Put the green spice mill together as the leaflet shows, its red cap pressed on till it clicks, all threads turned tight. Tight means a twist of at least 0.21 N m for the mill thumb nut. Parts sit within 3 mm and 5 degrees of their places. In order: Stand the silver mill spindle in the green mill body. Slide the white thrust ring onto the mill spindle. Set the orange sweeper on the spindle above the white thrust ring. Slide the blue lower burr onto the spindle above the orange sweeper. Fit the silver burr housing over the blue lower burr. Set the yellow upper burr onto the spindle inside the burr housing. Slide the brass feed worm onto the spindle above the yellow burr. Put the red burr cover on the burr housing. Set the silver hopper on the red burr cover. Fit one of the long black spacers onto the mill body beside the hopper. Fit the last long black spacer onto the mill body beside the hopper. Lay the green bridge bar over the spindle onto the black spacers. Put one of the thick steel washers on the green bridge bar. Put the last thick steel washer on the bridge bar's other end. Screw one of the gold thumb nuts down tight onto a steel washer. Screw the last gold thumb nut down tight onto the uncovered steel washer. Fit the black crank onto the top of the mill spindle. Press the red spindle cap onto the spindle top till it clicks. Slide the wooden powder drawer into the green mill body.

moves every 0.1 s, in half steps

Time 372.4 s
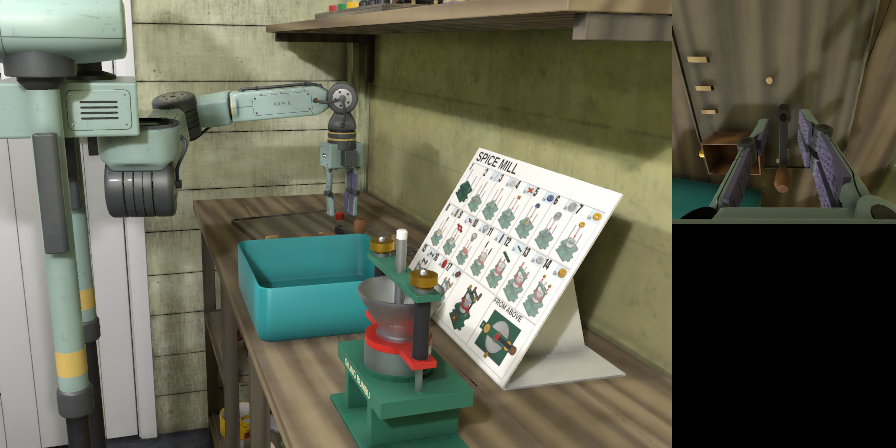C516 R501593626500600500589500545037e412543619

R500526498
R500538500
R498542500
R498536500e496516503
R500526500e494508501
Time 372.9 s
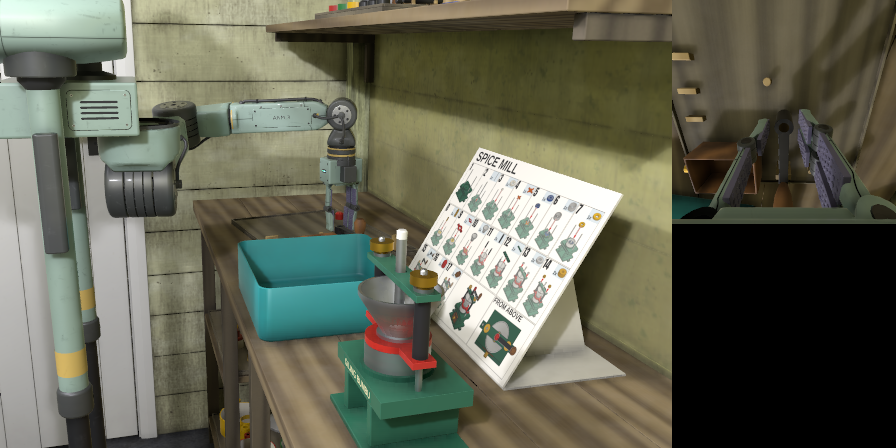C516 R501602626500600500589500545037e411547619

R500518500e498504500
R500512500
R500506500
R500504500
hold
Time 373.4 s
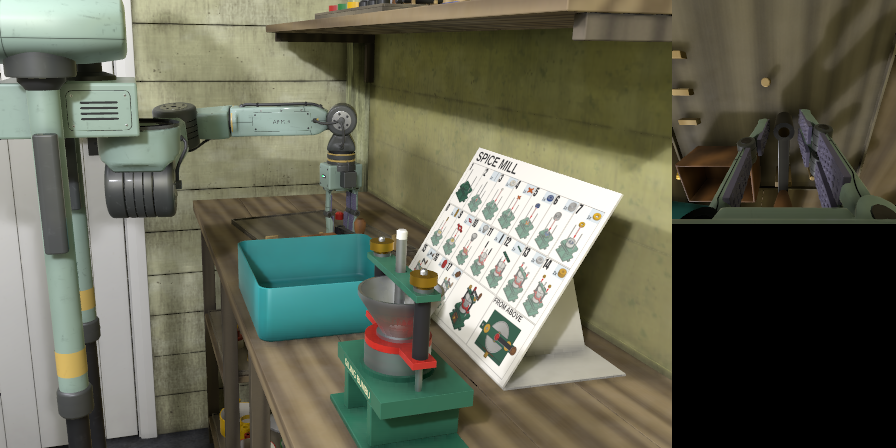C516 R501605626500600500589500545037e411548619

hold
R500498500500500500476
hold
R500500500
hold
hold
